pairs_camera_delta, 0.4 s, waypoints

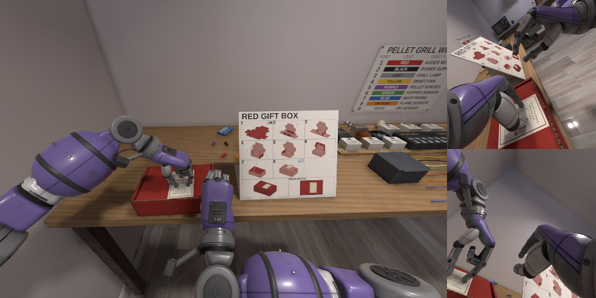R -29 82 428, -5 -21 98, 8 -97 -21, 7, tips 15 31 125, 15 62 126, 6 44 74, -10 40 66. L -131 110 515, 3 82 56, -98 13 -14, 10, tips 13 -29 124, 15 -66 125, 6 -44 74, -10 -40 66. Base. Head 6 34. Camera 471, 0 -83 -56

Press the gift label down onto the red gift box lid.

R: position x=+0 y=+0 z=+0 grip=-1 thumb thumb_x=+0 thumb_y=+0 thumb_z=+0 index index_x=+0 index_y=+0 index_z=+0 middle middle_x=+0 middle_y=+0 middle_z=+0 ring ring_x=+0 ring_y=+0 ring_z=-1 | L: position x=+1 y=+18 z=-20 rotation rx=-0.1 ry=-0.2 rz=+0.3 grip=+4 thumb thumb_x=+0 thumb_y=+4 thumb_z=+1 index index_x=+0 index_y=+0 index_z=+0 middle middle_x=+0 middle_y=+0 middle_z=+0 ring ring_x=+0 ring_y=+0 ring_z=+0 | base forward=+0 left=+0 turn_left=+0.0
